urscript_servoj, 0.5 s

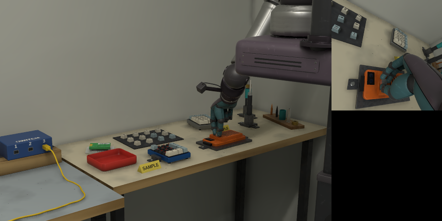R joints 60 81 29 113 17 -51 -42, 420 -200 865, 0 0 -100, 78 -62 0, 7, tips 14 34 124, 23 56 125, 5 56 125, -10 43 56, -22 42 51. Torso joints 903. Base. Camera -442 1091 1311, 63 -74 -24, -76 -65 0
servoj([1.0539, 1.4217, 0.5082, 1.9736, 0.2958, -0.8835, -0.7253])
rq_move(237)
set_thumb([0.014, 0.034, 0.124])
set_index([0.023, 0.056, 0.125])
set_middle([0.005, 0.056, 0.125])
set_ring([-0.010, 0.043, 0.056])
set_little([-0.022, 0.042, 0.051])
set_torso([0.903])
set_base([0.000, 0.000, 0.0000])

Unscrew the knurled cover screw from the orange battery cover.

servoj([1.4511, 1.5535, 0.7605, 1.7068, -0.7725, 0.2336, -1.1436])
rq_move(255)
set_thumb([0.017, 0.053, 0.117])
set_index([0.022, 0.049, 0.122])
set_middle([0.005, 0.050, 0.121])
set_ring([-0.010, 0.042, 0.056])
set_little([-0.021, 0.041, 0.052])
set_base([0.000, 0.000, 0.0002])
